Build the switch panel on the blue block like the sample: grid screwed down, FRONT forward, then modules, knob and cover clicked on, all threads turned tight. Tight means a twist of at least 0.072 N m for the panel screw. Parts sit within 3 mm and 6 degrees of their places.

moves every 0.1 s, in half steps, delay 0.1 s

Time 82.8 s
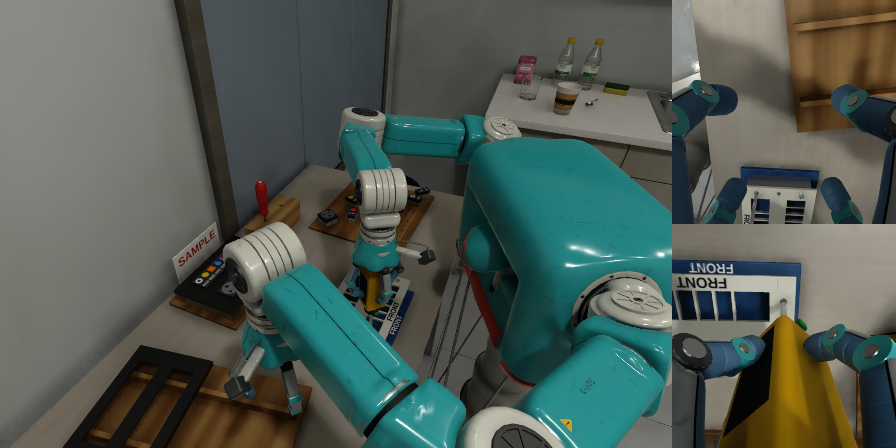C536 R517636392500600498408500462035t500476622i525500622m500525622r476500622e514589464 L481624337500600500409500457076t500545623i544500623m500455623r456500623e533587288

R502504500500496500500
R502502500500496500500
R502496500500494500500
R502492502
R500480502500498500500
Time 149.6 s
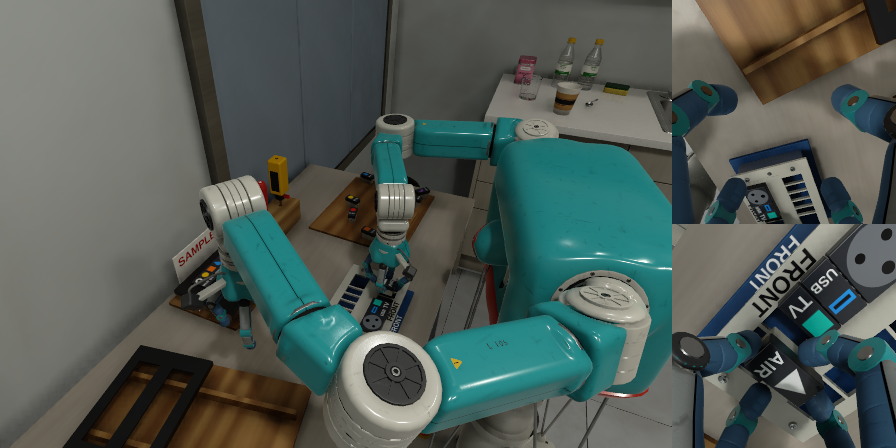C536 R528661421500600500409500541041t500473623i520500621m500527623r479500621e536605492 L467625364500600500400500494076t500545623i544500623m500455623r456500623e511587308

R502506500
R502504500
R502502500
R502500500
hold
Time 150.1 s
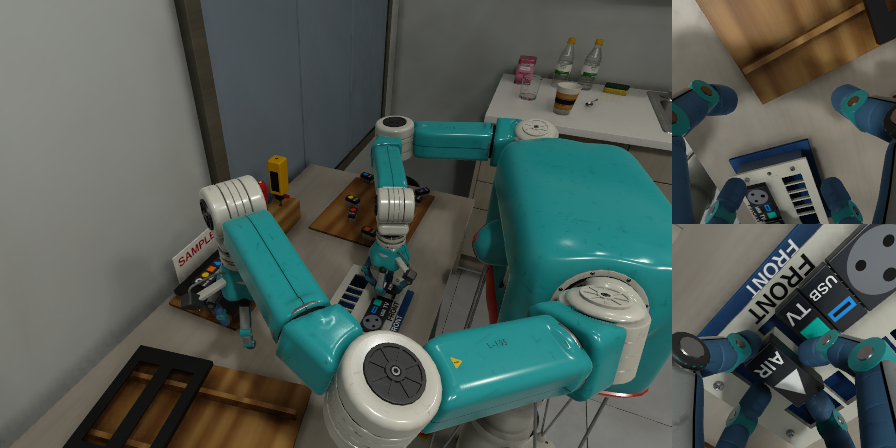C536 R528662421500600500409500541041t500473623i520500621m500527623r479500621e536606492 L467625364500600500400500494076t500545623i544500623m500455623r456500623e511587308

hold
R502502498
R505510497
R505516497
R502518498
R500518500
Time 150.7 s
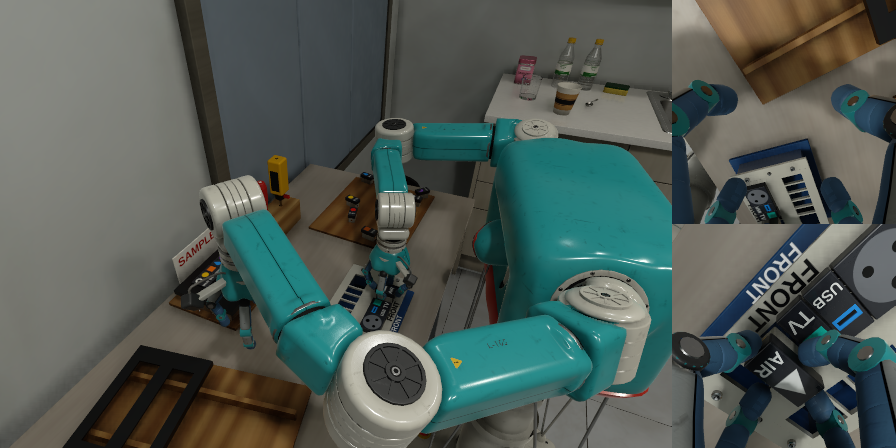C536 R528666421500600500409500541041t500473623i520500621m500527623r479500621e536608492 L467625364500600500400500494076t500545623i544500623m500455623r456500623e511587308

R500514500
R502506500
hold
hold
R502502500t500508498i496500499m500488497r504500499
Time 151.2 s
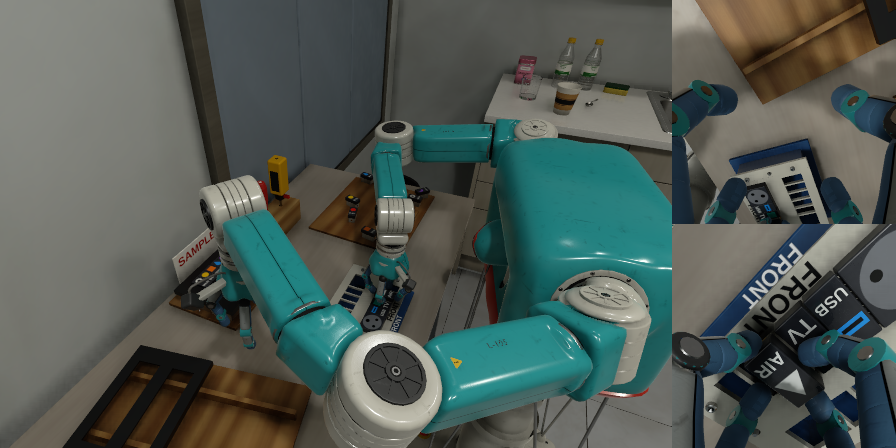C536 R528668421500600500409500541041t500473623i520500621m500527623r479500621e536609492 L467625364500600500400500494076t500545623i544500623m500455623r456500623e511587308

R502504500t500509497i493500497m500487496r507500497
Rt500503499i498500499m500496499r502500499
Rt500499500i503500501m500501500r496500501
Rt500497500i505500501m500503500r494500502
Rt500496500i506500501m500504500r493500501
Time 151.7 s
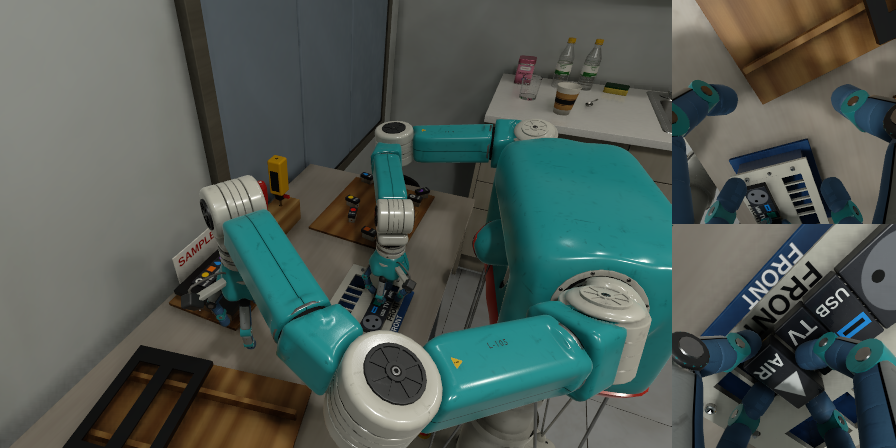C536 R528668421500600500409500541044t500472623i520500621m500529623r480500621e536609492 L467625364500600500400500494076t500545623i544500623m500455623r456500623e511587308

Rt500496500i506500501r494500501
Rt500498500i506500501r496500500
Ri506500501
Ri506500501
R500488498
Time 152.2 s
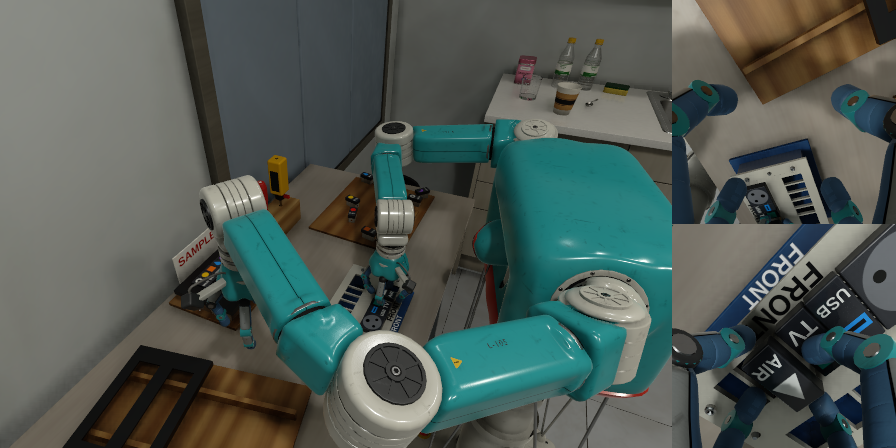C536 R528669421500600500409500541050t500469623i524500621m500532623r474500621e536609492 L467625364500600500400500494076t500545623i544500623m500455623r456500623e511587308

R502478498i505500501
R502472500i504500501m500499500r497500501
R500476502t500504500i499500502m500495500r501500502
R500484502t500512500i491500502m500487500r509500502
Rt500512500i490500501m500487500r510500501
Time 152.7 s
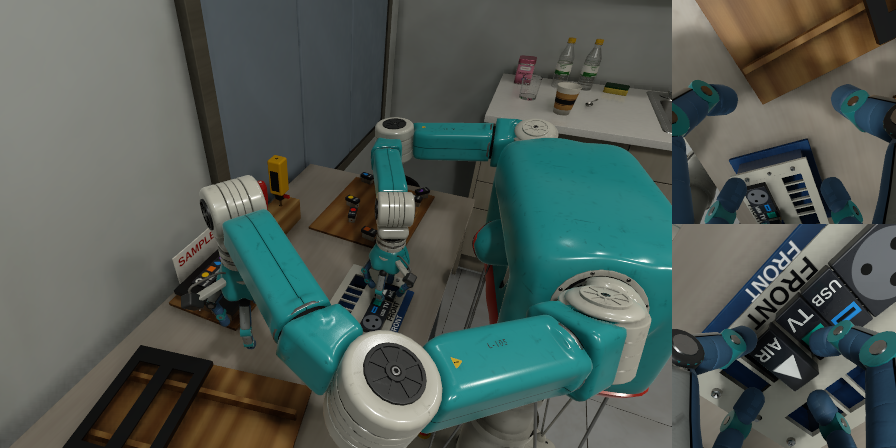C536 R528664421500600500409500542041t500473623i527500624m500527624r475500623e536607492 L467625364500600500400500494076t500545623i544500623m500455623r456500623e511587308

Rt500504499i494500498m500493498r506500498
R502498498t500516492i477500488m500477488r523500488
Rt500505498i492500497m500492497r508500497
Rt500514494i481500491m500482491r518500491
Rt500517489i477500483m500477483r523500482
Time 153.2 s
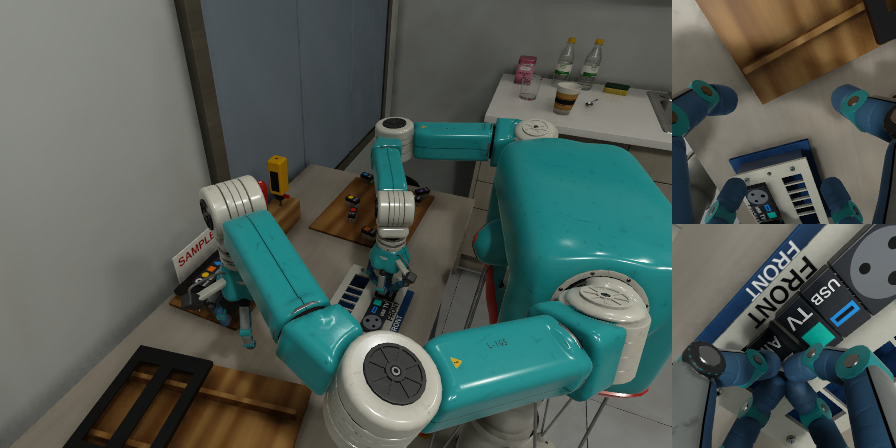C536 R528664421500600500409500541006t500489619i508500618m500508618r493500618e536607492 L467625364500600500400500494076t500545623i544500623m500455623r456500623e511587308

R502500500t500496502i504500503m500504503r495500503
R502508500t500491506i512500507m500510506r488500507
R502518500t500491505m500510505r488500506
R500526500
R502530500m500505502
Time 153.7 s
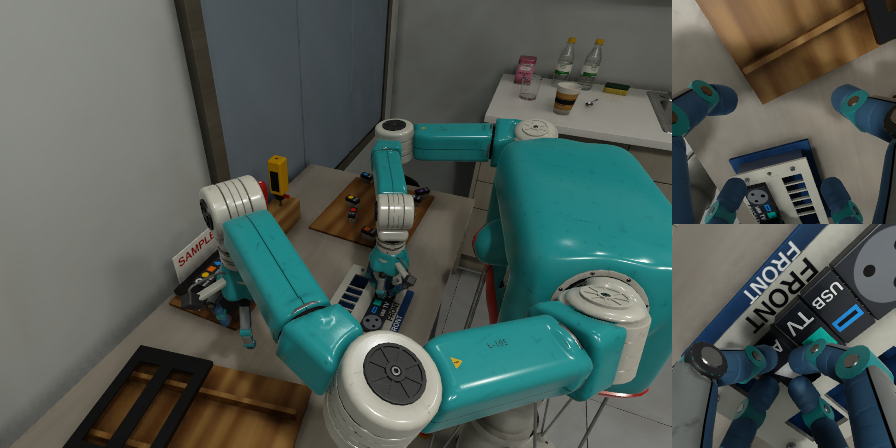C536 R528667421500600500409500542016t500485622i514500622m500514621r484500623e536609492 L467625364500600500400500494076t500545623i544500623m500455623r456500623e511587308

R502530500498500500500t500497501i504500501m500505502
R502536500496500501500t500497502i505500502m500505503
R500530500491500505500i506500503m500505503
R500532502487500504500t500498502i500500501m500500501r504500499
R500532500491500503500t500502499i493500497m500493497r511500495
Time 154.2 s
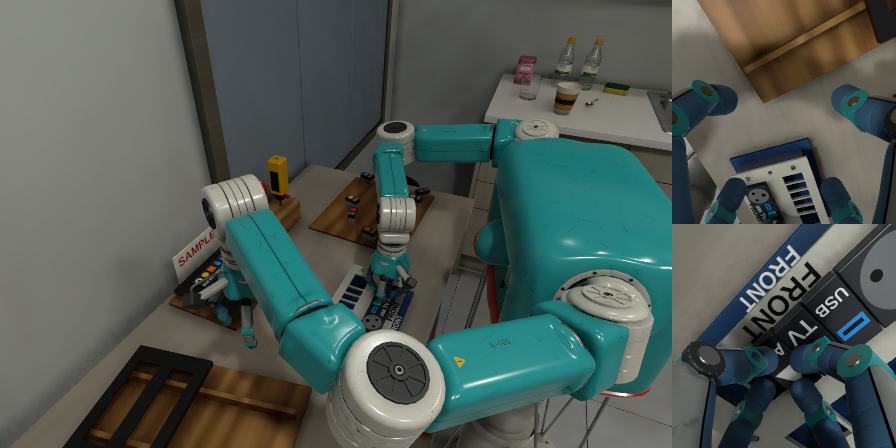C536 R528669421497600495409499541016t500486621i514500622m500515621r483500623e537610494 L468624364500600500400500494076t500545623i544500623m500455623r456500623e511587308

R498528500t500504499i491500495m500490496r513500494
R500514500t500501500i495500497m500495498r506500496
R499496504t500494503i504500501m500507502r497500500
R497478516500506500500t500481504i518500502m500522505r483500502
R496464534500514500500t500478503i520500502m500523504r479500502
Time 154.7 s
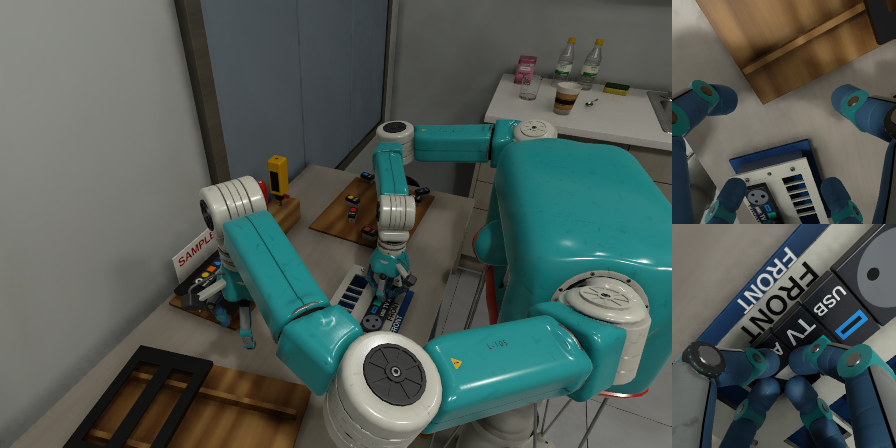C536 R528668421497600492409500542015t500484621i515500621m500513620r486500621e538611496 L467625364500600500400500494076t500545623i544500623m500455623r456500623e511587308

R493472564500524498500t500485501
R487492589500534498500t500494500
R485504603501540496500t500499500
R486504605501542496500
R486502605501542496500
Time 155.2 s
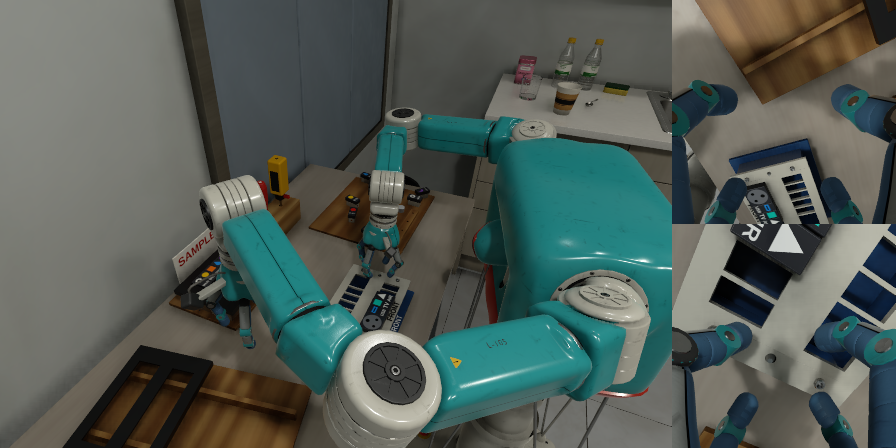C536 R524665442497600493424502565054t500466623i533500623m500533623r467500623e544608512 L467625364500600500400500494076t500545623i544500623m500455623r456500623e511587308

R486502605503540496500
R484504605503540496500
R485504603502540498500
R485504603502540498500
R487504603502540498500
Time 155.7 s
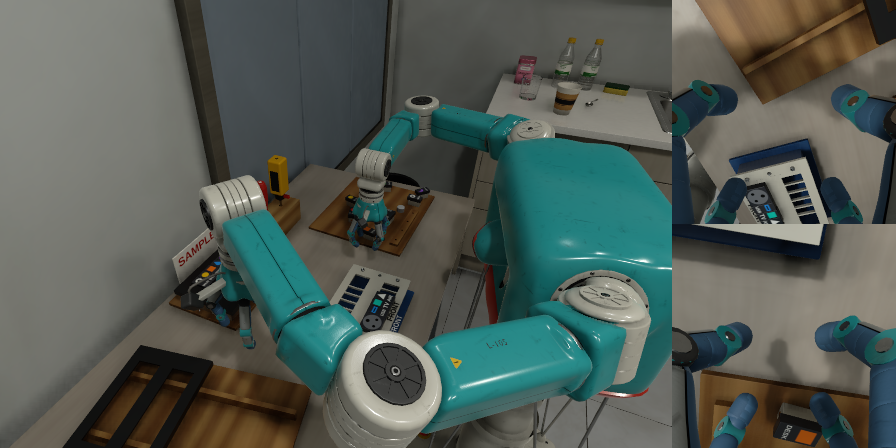C536 R521667471498600496454503589054t500466623i533500623m500533623r466500623e559607531 L467625364500600500400500494076t500545623i544500623m500455623r456500623e511587308

R484504605502540498500
R485502603502540498500
R485502603500540498500
R485504603502540498500
R487504599502538498500
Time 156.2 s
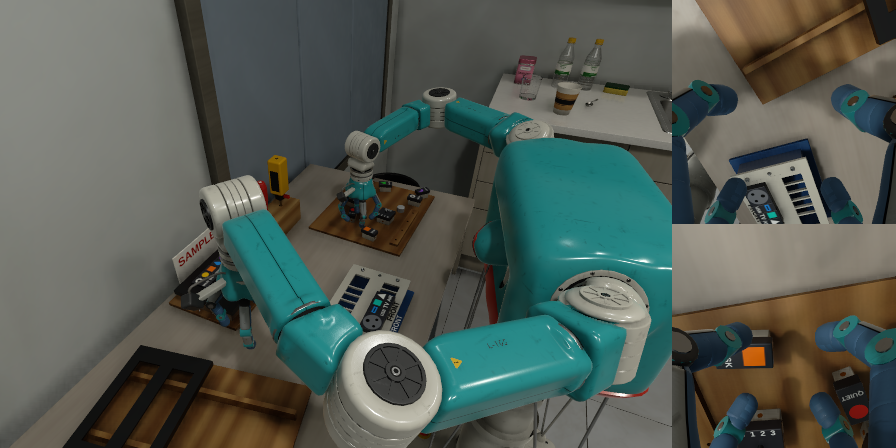C536 R516669502500600498493502600054t500466623i533500623m500533623r466500623e575604542 L467625364500600500400500494076t500545623i544500623m500455623r456500623e511587308

R489504589502536498500
R491508563502526500500
R494512537502514500500
R499508516502506500500
R501502504500502500500
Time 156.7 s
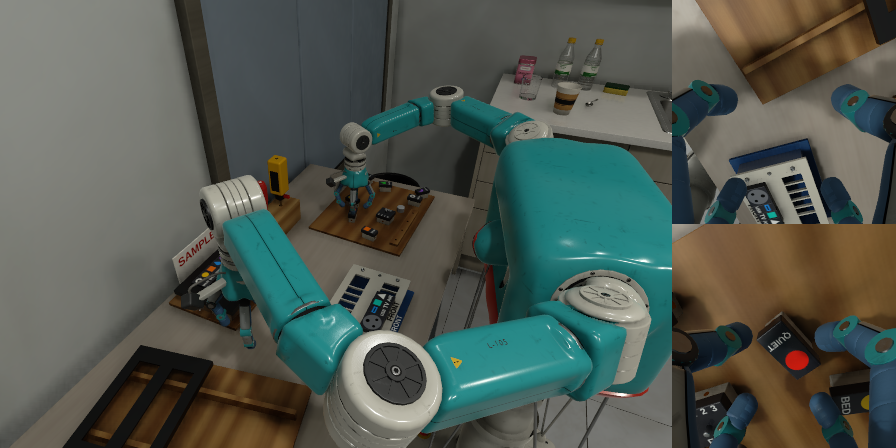C536 R514671517500600500513500599054t500466623i533500623m500533623r466500623e579604544 L467625364500600500400500494076t500545623i544500623m500455623r456500623e511587308

hold
hold
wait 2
R500502500500506500500t500502500i497500500m500497500r502500500
R498510500500512500500t500504499i494500499m500494499r506500499
R500516500500512500500t500501500i498500500m500498500r502500500
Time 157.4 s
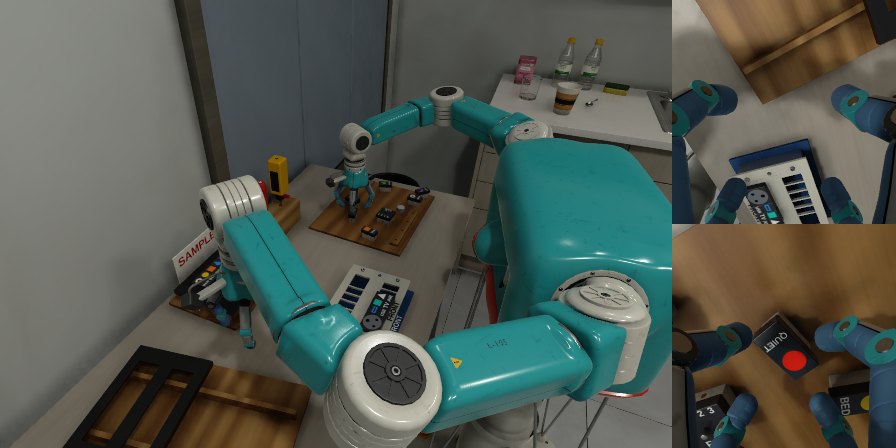C536 R514672517500600500515500599053t500467623i533500623m500533623r467500623e579605544 L467625364500600500400500494076t500545623i544500623m500455623r456500623e511587308

R500518500i502500500m500502500r499500500e494504497
R500518500i503500501r498500501
R500514498500502502500t500503501i497500501m500496501r503500501
R502510498t500509500m500496500r509500500
Rt500505500i495500500m500495500r505500500
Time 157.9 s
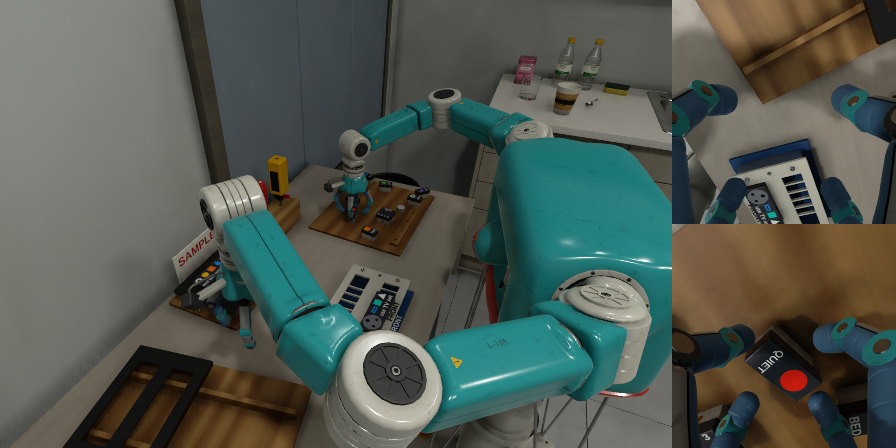C536 R514677517500600500521500598050t500468623i532500623m500531623r468500623e578607544 L467625364500600500400500494076t500545623i544500623m500455623r456500623e511587308

Rt500506500i494500500m500495500r505500500
R502496500t500502499i497500499m500497499r502500500
Rt500505498i494500498m500493498r505500498
R502494500
R502478498t500506499i495500499m500492498r504500499
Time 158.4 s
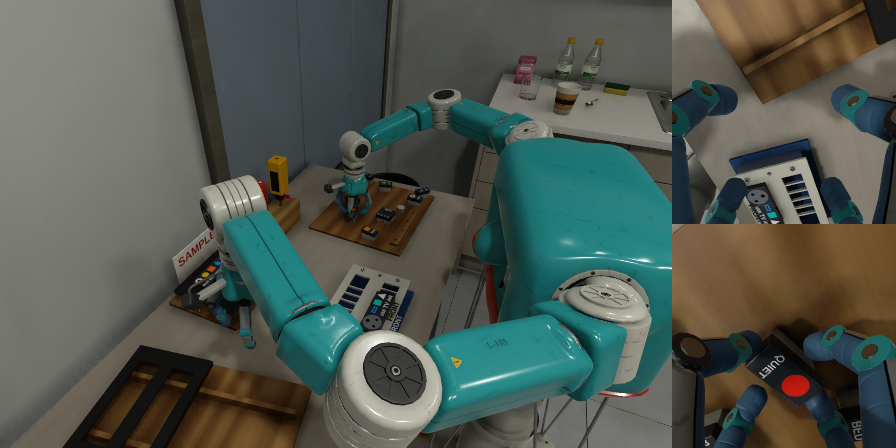C536 R514677517500600500521500598042t500473623i524500623m500529623r476500623e578607544 L467625364500600500400500494076t500545623i544500623m500455623r456500623e511587308

R503460492500496500500t500506499
R508452467502484500500
R515452438502472500500
R519464414500464500500
R521478400500458500500
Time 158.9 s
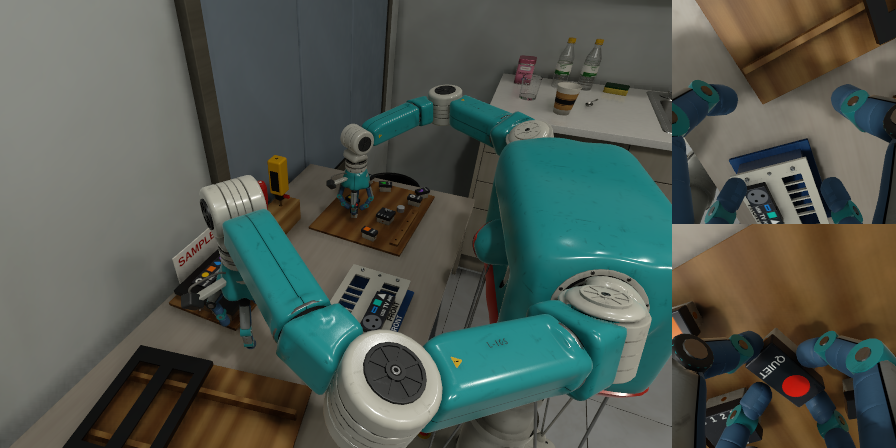C536 R515669510500600500511500599041t500474624i519500622m500529624r480500622e577603544 L467625364500600500400500494076t500545623i544500623m500455623r456500623e511587308

R522488394500454498500
R522488394500454498500
R522488394500454500500
R522488396500454500500
R524486396500454500500e442502450
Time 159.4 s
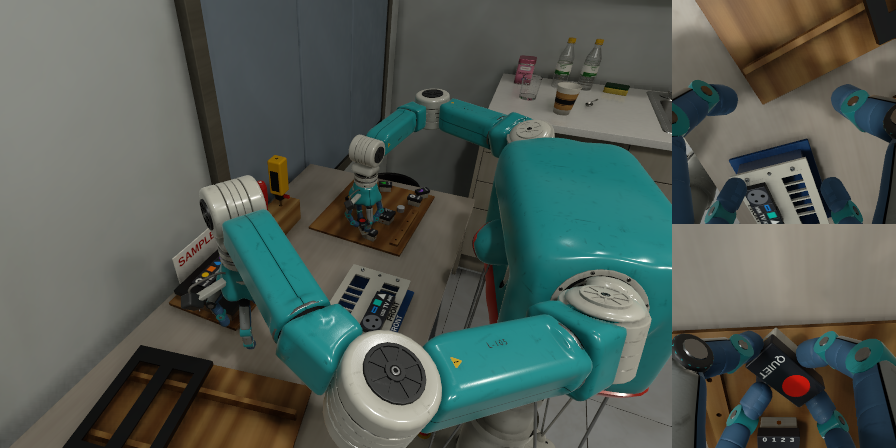C536 R520665480500600500466500594041t500474624i519500622m500529624r480500622e563605534 L467625364500600500400500494076t500545623i544500623m500455623r456500623e511587308

R522486392500454500500e439498443
R522488394500456500500
R524488396500456500500
R522486396500454500500
R522488396500454500500
